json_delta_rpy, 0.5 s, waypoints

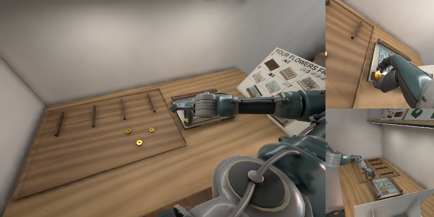R 347 -392 66, -2 1 -100, 80 -59 -2, 30, tips 15 24 125, 23 70 125, 6 69 125, -10 40 66, -22 39 59. Base. Head -38 46. Camera 113 -55 557, 55 -42 -72, -61 -79 0

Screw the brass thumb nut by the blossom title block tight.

{"arm": {"position": {"x": -0.5, "y": 0.0, "z": 2.1}, "rotation": {"roll": 0.4, "pitch": -1.0, "yaw": 42.1}, "thumb": {"thumb_x": 0.0, "thumb_y": 0.1, "thumb_z": 0.0}, "index": {"index_x": 0.0, "index_y": -0.1, "index_z": 0.0}, "middle": {"middle_x": 0.0, "middle_y": -0.3, "middle_z": 0.0}, "ring": {"ring_x": -0.1, "ring_y": -0.4, "ring_z": -0.3}, "little": {"little_x": 0.5, "little_y": 0.0, "little_z": -0.4}}, "base": {"forward": 0.2, "left": 0.1, "turn_left": 0.0}}
